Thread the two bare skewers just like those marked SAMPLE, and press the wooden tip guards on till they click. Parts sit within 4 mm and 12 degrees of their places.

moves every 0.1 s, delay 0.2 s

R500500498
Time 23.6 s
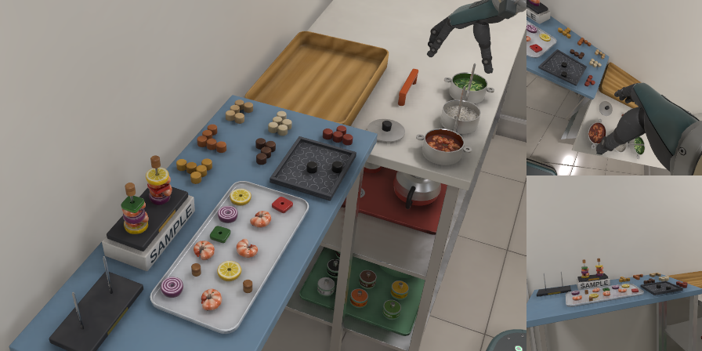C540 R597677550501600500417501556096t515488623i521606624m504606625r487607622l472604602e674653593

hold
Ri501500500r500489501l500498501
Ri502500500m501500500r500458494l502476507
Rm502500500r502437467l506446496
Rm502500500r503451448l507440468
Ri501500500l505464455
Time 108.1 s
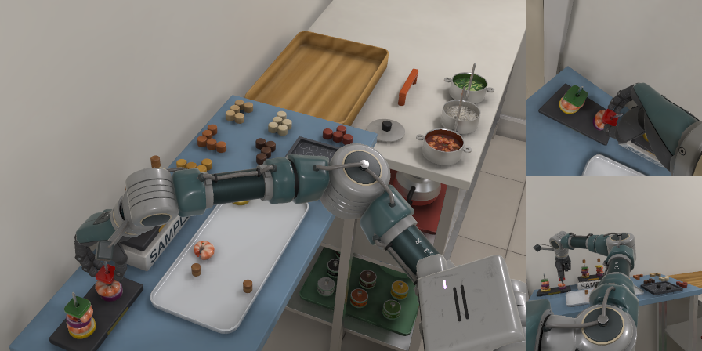C540 R432720447500600500409500541028t515522624i524565625m507566625r490542557l478542553e536679459

hold
R501500499t500506499m500497499
Rt500502500i500499500m500499500
Rt500499500i500501500m500501500
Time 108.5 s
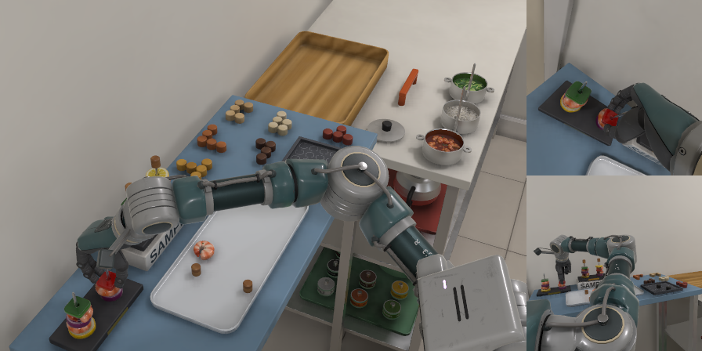C540 R432723447500600500409500541028t515522624i524565625m507566625r490542557l478542553e535680460

R500497499t500499500i500502500m500502500
R500488499t500498500i500502500m500502500
R501475498t500498500i500502500m500502500
R502464499500504500500t500495500i500507500m500507500r500500501l500499501
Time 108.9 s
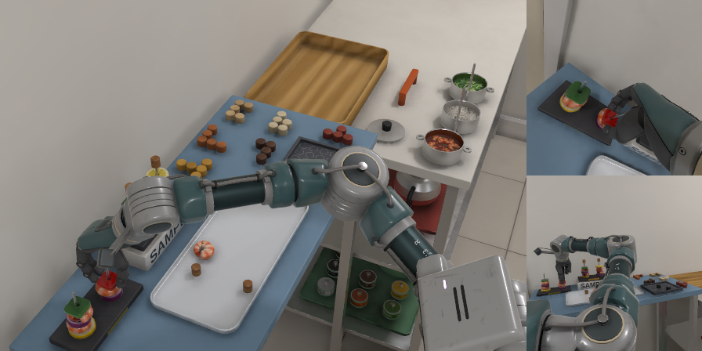C540 R432721447500600500409500541033t515520625i524567626m507568625r490542557l478542553e535679460

R505460501500508500500t500494500i500510500m500509500r500500502l500498504e499480488
R512466506500513500500t500497500r501497504l500499503
R520476511500517500500r500499505l500500503
R525489516500519500500t501501500r500499504l501500502
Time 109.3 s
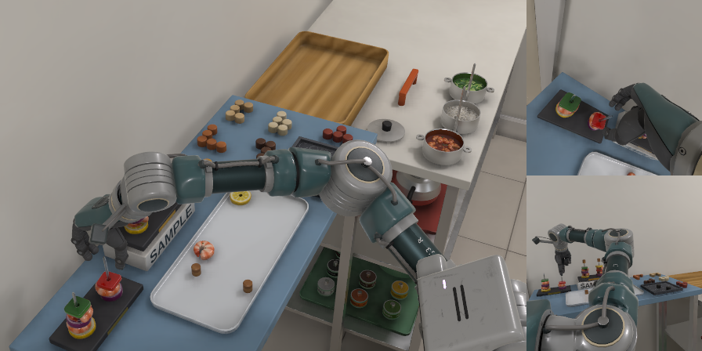C540 R433708448500600500412500548045t514515625i524576626m507576626r490542559l478540555e535675457

R525497517500519500500r500501503
R525502515500519500500r500500502l500500502
R524504514500519500500r500500502e513494505
R524505514501518499500l500500501e512494504
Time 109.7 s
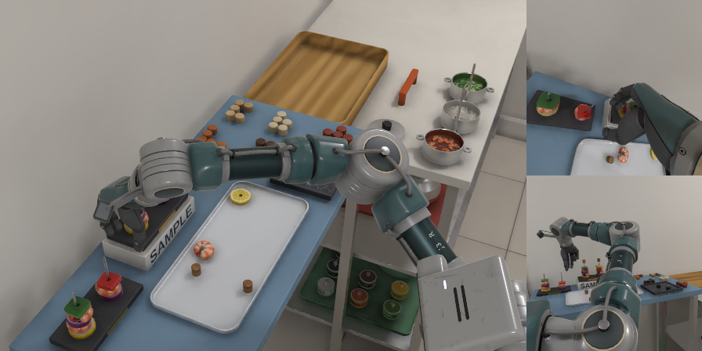C540 R444704455499600500430500571047t515516624i524578626m507578626r490540564l478540558e543669459

R523507514501518499500r500500501e510496504
R522509513500519500500
R522511513500519500500l501499501
R522512513500518500500
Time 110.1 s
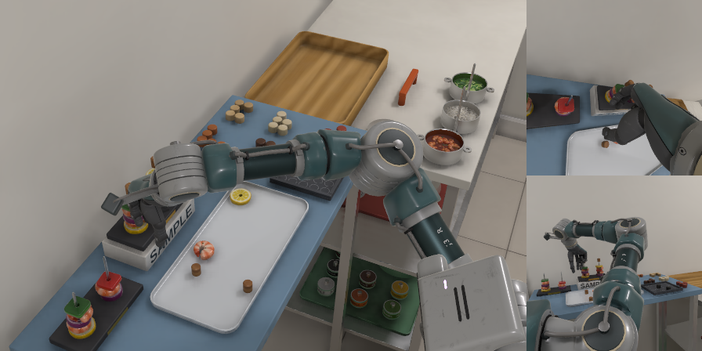C540 R452707461500600500448500585047t515516624i524578626m507578626r490540566l478540559e546667460

R522513513500518499500
R522514514500519499500
R523516514500519500500
R524520515500518500500e508504507
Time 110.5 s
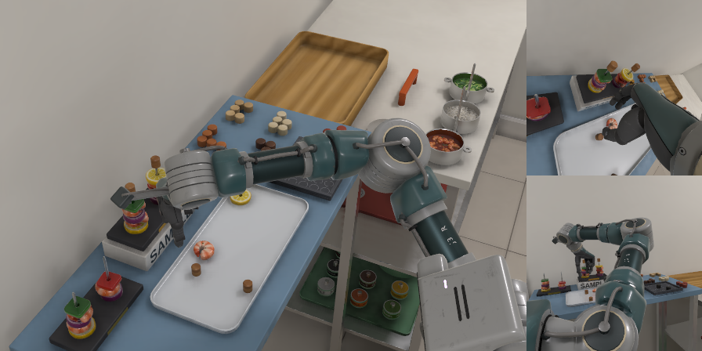C540 R461712466500600500472500596047t515516624i524578626m507578626r490540566l479539560e550668463

R523522513500517500500
R516521509500511499500
R508519504500505499500
R503511501
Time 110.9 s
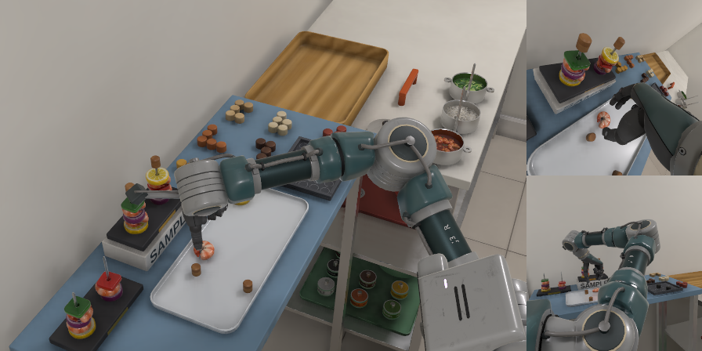C540 R471721473500600500498500600047t515516624i524578626m507578626r490540566l479539560e554670466

R501504499
hold
R500499498500500500500
hold
hold
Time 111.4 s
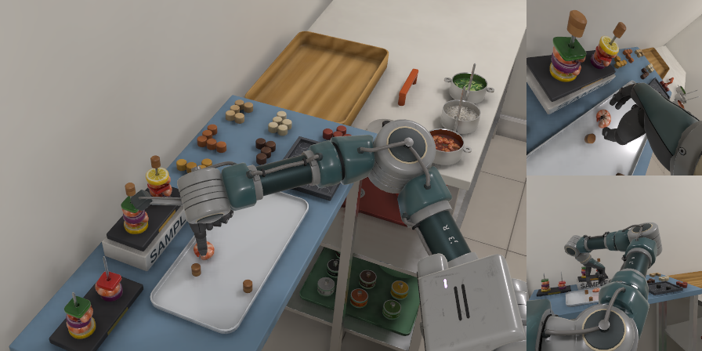C540 R472724473500600500499500600047t515516624i524578626m507578626r490540566l479539560e554672467

R499507498
R498515497
R498517497
R500513498
R501511499
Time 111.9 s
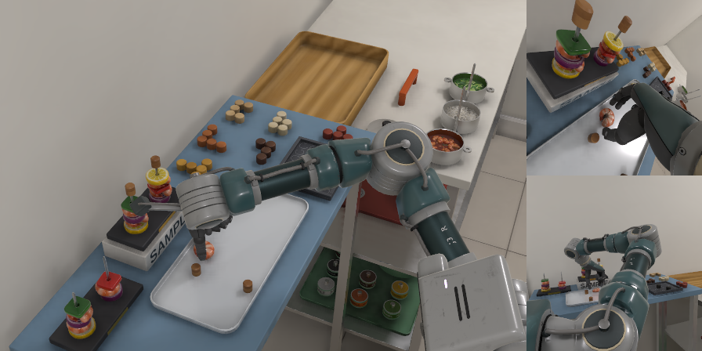C540 R471729473500600500499500600047t515516624i524578626m507578626r490540566l479539560e553674468

R501509499
R500505499
hold
Rm499500500
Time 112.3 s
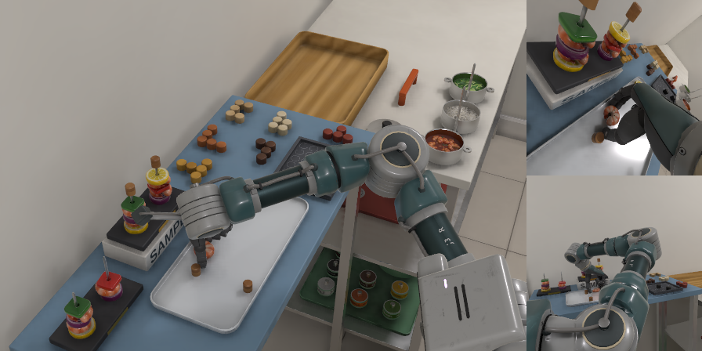C540 R471732473500600500499500600047t515516624i524578626m507578625r490540566l479539560e553675468

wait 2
R500502498t500505500i500494500m500495500
hold
Ri500494500m500495500
Rt500505500i500495500m500495500
Rt501502500i499498500m500499500
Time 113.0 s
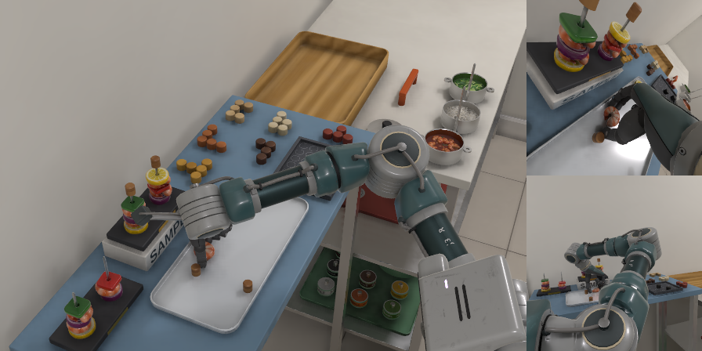C540 R471732473500600500499500600041t515517625i524574626m506574625r490540566l479539560e552675468

Rt501507499i499497499m500498499r500500498l500500498
Rt501509499i499497499r500500497
Ri500496499m500497499r500500497l501500497
Rt501509499r500500497
Rr500500497l501501497
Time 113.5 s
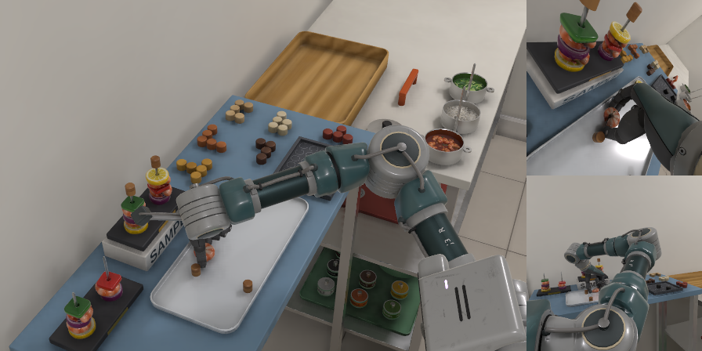C540 R471732472500600500499500600038t514518625i524571625m506571625r490540564l479539558e552675468

hold
R501495500r500500497l500500498
R500483500i499496500r500501498l500500498e502491496
R497472497501495500500e503487495
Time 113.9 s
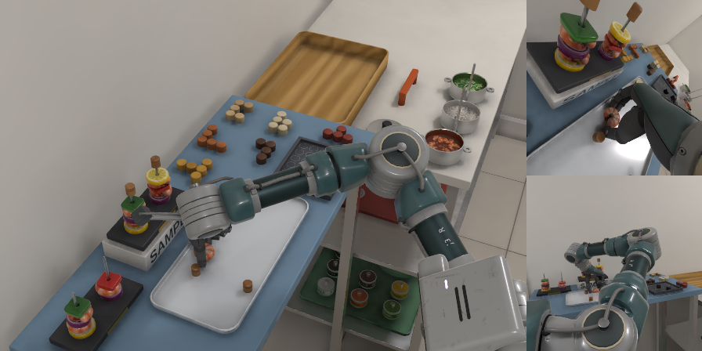C540 R471732472500600499499501600037t515519625i524571625m506571625r490540561l479540555e552675468

R492467492501488500500e504487495
R487471489501482500500r499501499l500501499
R483476488500481500500
R481480488500481500500t500507499i500496499r500501499
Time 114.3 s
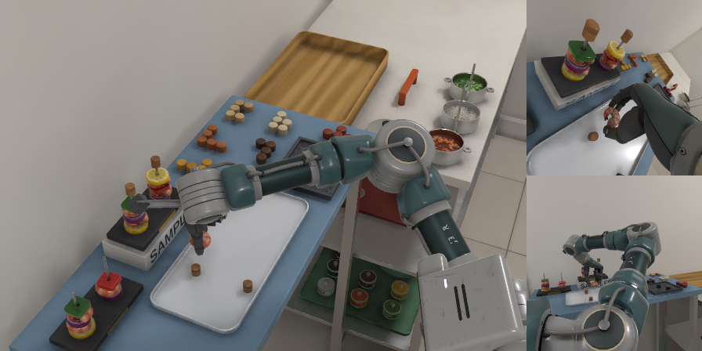C540 R468721471500600500485500599036t515520625i524571626m506571625r490541559l479540553e554670466

R481482487500480500500t500505499i500497499r500501500
R482483487501480501500r500500501l500500501
R483484487500480501500
R483484488500481500500e497498497
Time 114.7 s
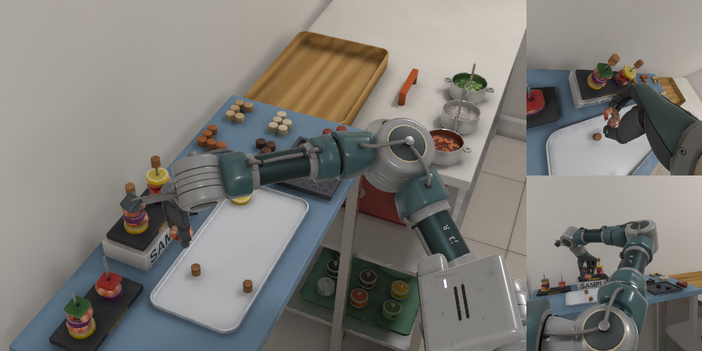C540 R460713466500600500458500591037t514519624i524571626m506571625r490542558l478541553e552669465

R483485488500481500500e495498496
R482485488501481500500
R482485487500480501500
R481485487500480501500
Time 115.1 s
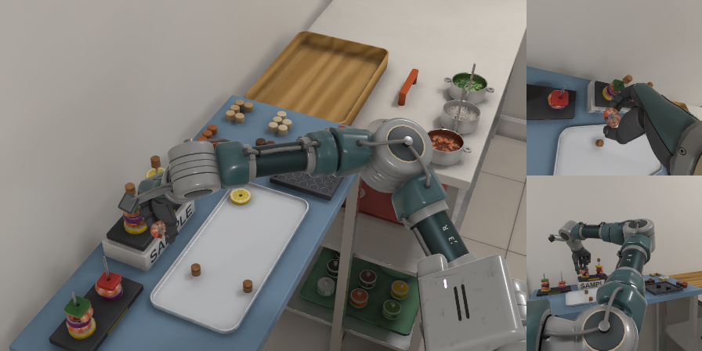C540 R454708462500600500438500578037t514519624i524571625m506571625r490542559l478541553e551669464

R480486486500481500500
R477488484500481500500
R474488482500481500500
R475491484500484500500
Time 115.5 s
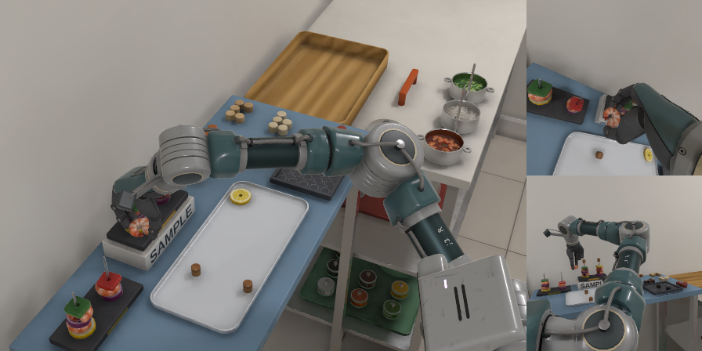C540 R445702457500600500417500556037t514519624i524571625m506571625r490542559l478541553e545670461

R479494485500490500500
R486498489501495501500e486499490
R493499494
R499499498500500501500
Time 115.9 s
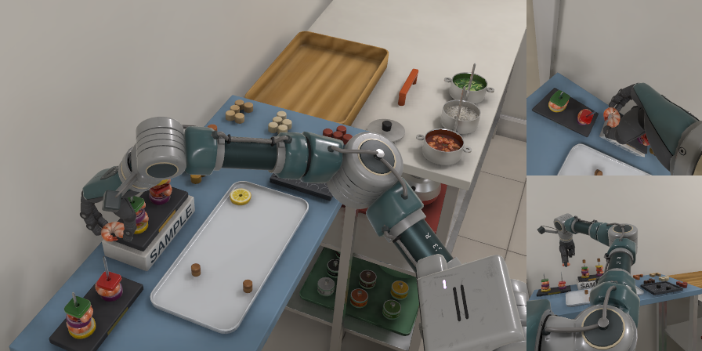C540 R436699452501600500409501542037t514519624i524571625m506571625r490542559l478541553e539671458

hold
hold
hold
R497506491
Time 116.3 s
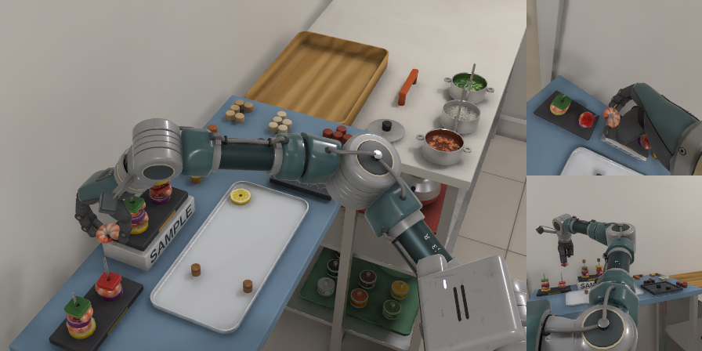C540 R435699451500600500409500541037t514519624i524571625m506571625r490542559l478541553e538671457

R495513485
R495517486
R498515494
R500513498
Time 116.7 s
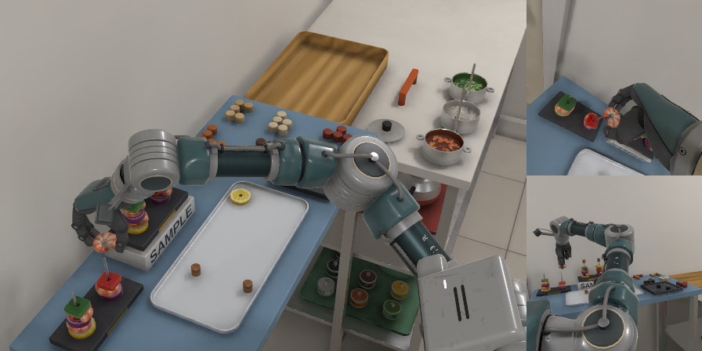C540 R434703448500600500409500541037t514519624i524571625m506571625r490542559l478541553e537671456

R501514499
R500521498
R500528499e500510506
R500529499
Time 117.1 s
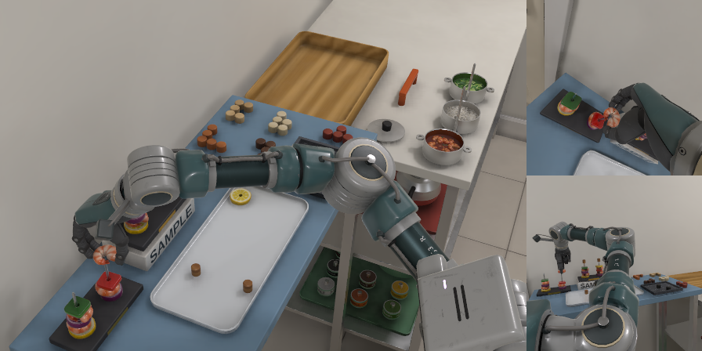C540 R434710447500600500409500541037t514519624i524571625m506571625r490542559l478541553e537675458

R501524499
R501514498
hold
hold
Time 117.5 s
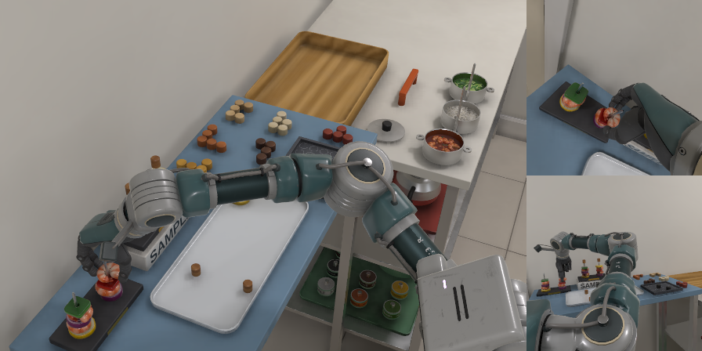C540 R433720447500600500409500541037t514519624i524571625m506571625r490542559l478541553e537678460

hold
R500500499t500503500i500498500m500499500
Rt501500500i500499500m500499500
Rt500499500i500501500m500501500
R500497498t500498500i500502500m500502500
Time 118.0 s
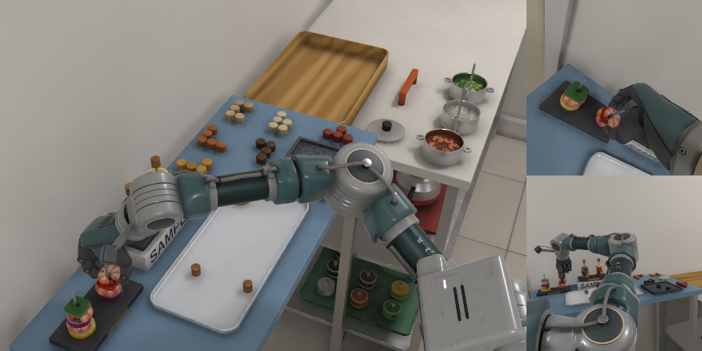C540 R433720447500600500409500541038t514518625i524571626m506571625r490542559l478541553e537678460

R500487498t500498500i500503500m500503500
R502474499500501500500t500497500i500503500m500503500
R508462503500505500500i500506500m500505500r500500502l500500502
R516458509500511500500t500499500e510479495
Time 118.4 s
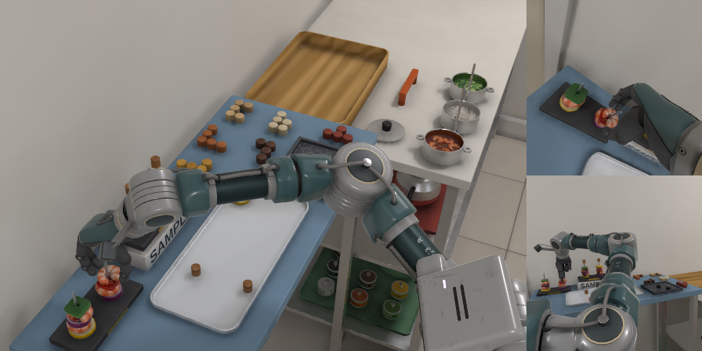C540 R433717447500600500409500541042t514516624i524574626m506574625r490542559l478541553e537678460

R527471516500515500500e519480502
R536487522500518500500r500500502l500500502
R538500526500519500500i499500500
R535503528500520500500r500500502
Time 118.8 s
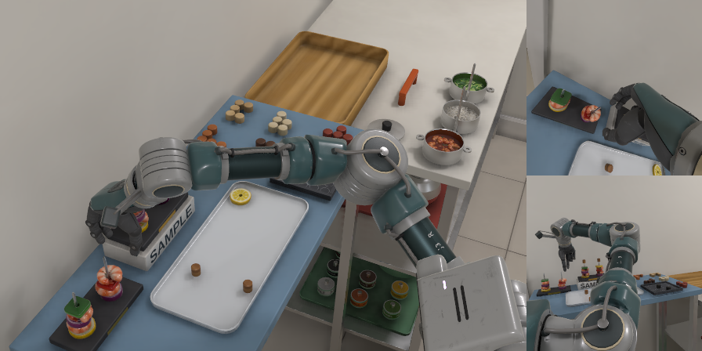C540 R441704452500600500417500555049t514515624i524579626m506578625r490542561l478541555e541670459

R531504527500520499500t501500500r500500502l500500501
R528506528500520499500r500500502e518498508
R525507529500519499500l501500501e515499507
R524507530501519500500r500499501e513501506
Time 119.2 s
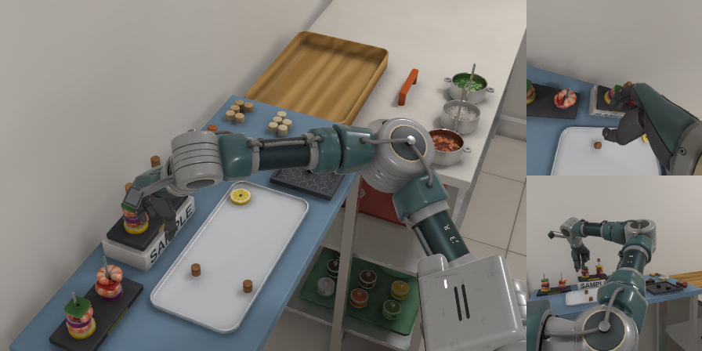C540 R455706463500600500435500576049t515515624i523579626m506578625r490541564l478541557e552669464

R523509530500519500500r500499501l501499501e510503506
R522509531500519500500
R522509532500520499500r500499501
R522509532500520499500l500499501
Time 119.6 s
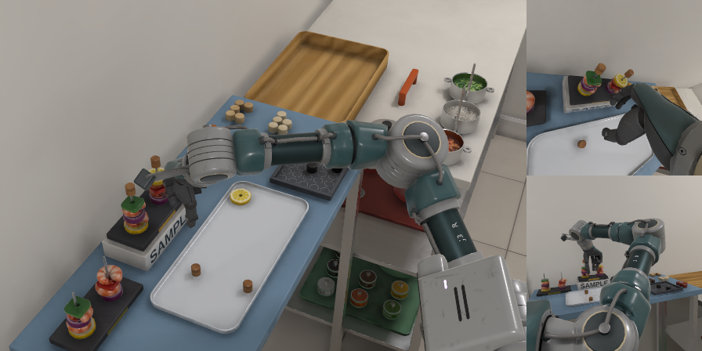C540 R465709476500600500458500591049t515515624i523579626m506578625r490541565l479540558e558669467

R522510532500519500500
R523510533501519500500e508505505
R525511536501519500500e508505505
R525511537500519500500e507507506
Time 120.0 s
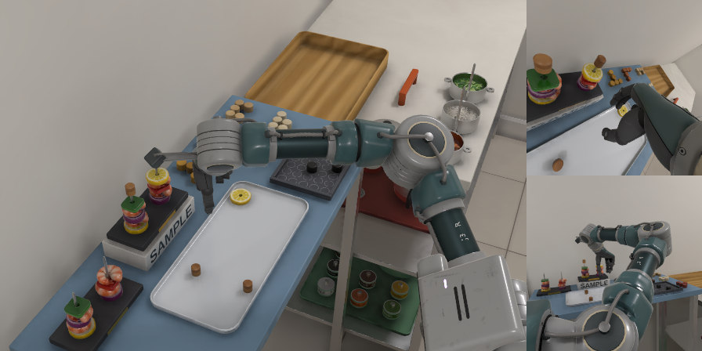C540 R475714492500600500488500599049t515515624i523579626m506578625r490540566l478539559e562672470

R526514538500518500500e507509507
R525516536500516499500
R518518524501510499500
R509517511
